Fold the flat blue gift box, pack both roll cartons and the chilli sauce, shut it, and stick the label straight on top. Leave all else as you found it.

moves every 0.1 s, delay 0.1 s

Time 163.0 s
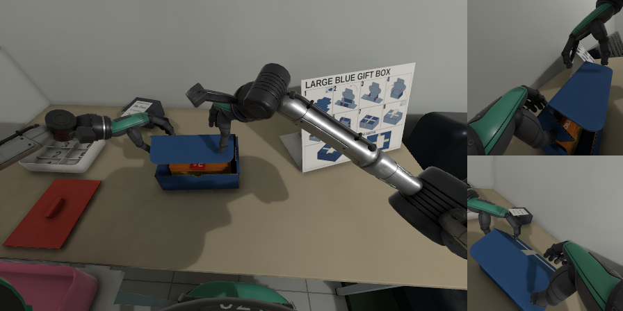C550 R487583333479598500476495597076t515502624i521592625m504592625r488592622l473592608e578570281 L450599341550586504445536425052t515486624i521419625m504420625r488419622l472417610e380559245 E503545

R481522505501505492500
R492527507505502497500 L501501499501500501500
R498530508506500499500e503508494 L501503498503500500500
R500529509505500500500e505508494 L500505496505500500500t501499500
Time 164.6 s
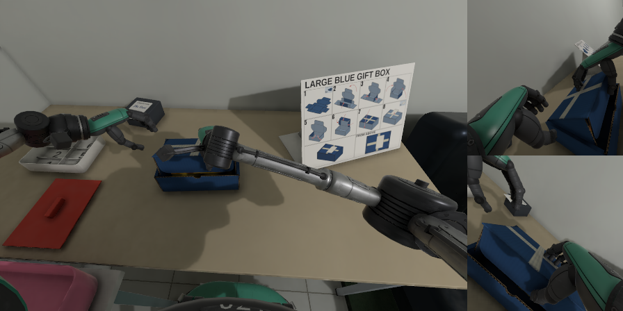C550 R482604333492599512479487597075t516504625i521593626m504594625r488587622l473588610e572576279 L435596345549585521451546426043t515483624i521424626m504426625r488426622l472423610e377552239 E503545

R498512494479500490500t500505500i500496500m500496500r500499500 L488505511504495500500t500497500m500502500
R498514494484499490500t500508500i500496500m500494500 Lt500490499i500506499m500503499
R499512495490499494500t500511501i500494501r500499500 L499500501t499500500i500501500m499500500
Rt499496500i500502500m500499501r500506500l499506498 Lt499500500
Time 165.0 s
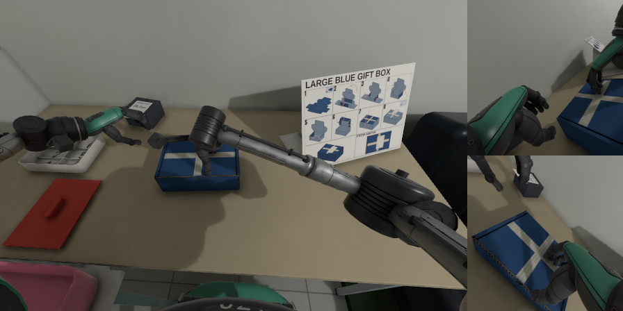C550 R482608331503600491479509597066t516509625i521590625m504590625r488587622l473588610e565574282 L432597348548584526454549426033t515477624i521429625m504428625r488426622l472424610e378555239 E503545

Rr500506500
R500503499498500499500 Lt500501500
Rm500501500 L500500500
Ri500501500m500501500
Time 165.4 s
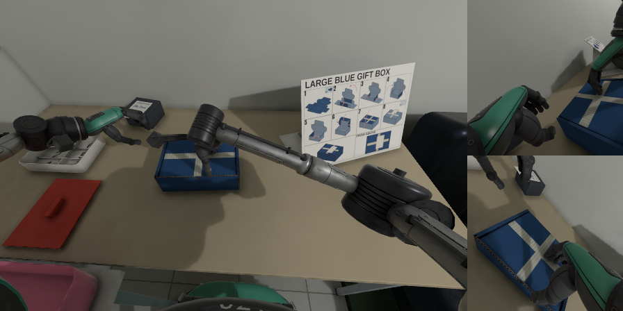C550 R482608331503599491479510597074t515503625i521591625m504591625r488592622l472593608e565574282 L432597348548584526454549426037t515480624i521428626m503427625r488426622l472424610e377555239 E503545

hold
R501504500
Ri501502500 L498501502500499500500
L493504506500496501500
Rm500502501 L485509512500492502500
L477513518500488503500e502506501
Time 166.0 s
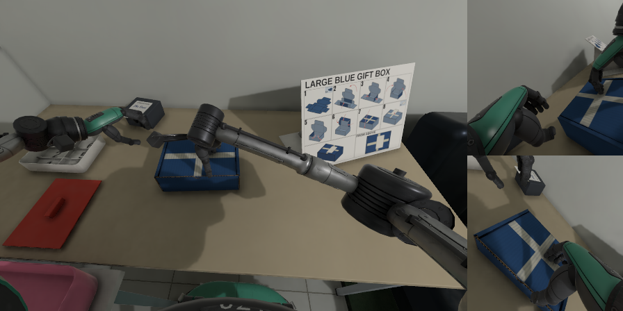C550 R482608331503600491479510597074t515502625i521592625m504591625r488592622l472593608e565574282 L430598350546585528457548424038t515480624i521428626m503427625r488426622l472424610e378555239 E503545

L469517522500485504500e504510503
Rm500502500 L462519526501482505500e504510504
L456519528502479505500e504509505
L452518529504477505500e505512506
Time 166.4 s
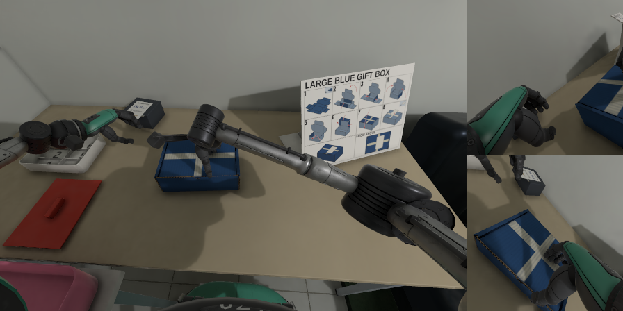C550 R482608331503600491479510597074t515502625i521592626m504591625r488592622l472593608e565574282 L416605359534587537472547416038t515480624i521427626m503427625r488426622l472424610e379559241 E503545

Re500497501 L451515529507477505500e506512507
L452513528510479504500e507512509
L456510525513482504500e508512510
Rm500502500 L462507522514485504500e509512511
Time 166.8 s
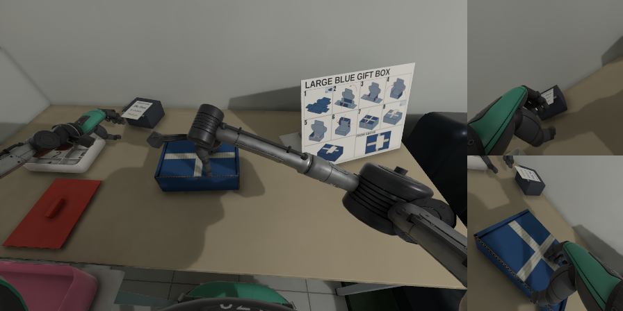C550 R482608331503600491479510597074t515502625i521592626m504592625r488592622l472593608e565573283 L396610371515583554495555417038t515480624i521427626m503427625r488426622l472424610e382565245 E503545

Ri501502499 L471504520515489504500e510512512
L481502518515494503500e511512513
L491501516514499503500e512513514
Rm500502501 L501501513513503502500e511512513
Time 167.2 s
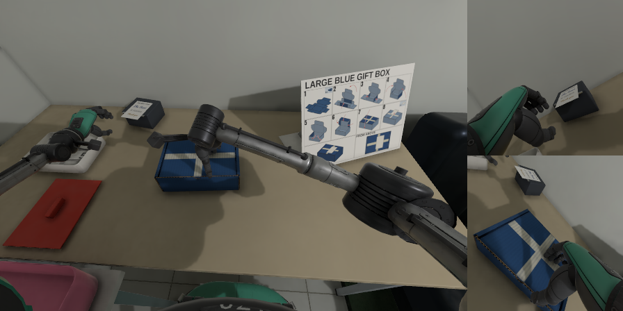C550 R482608331503599491479510597075t515502625i521592625m504592625r488592622l472593608e565573283 L385611380504570571502571430038t515480624i521427626m503427625r488426622l472424610e386569250 E503545

R500503500 L509503510511507502500e511510513
L514505507508509501500e510509512
Ri500501500 L517505504506510501500e509506510
Ri499500501 L518506502504510501500e508505509
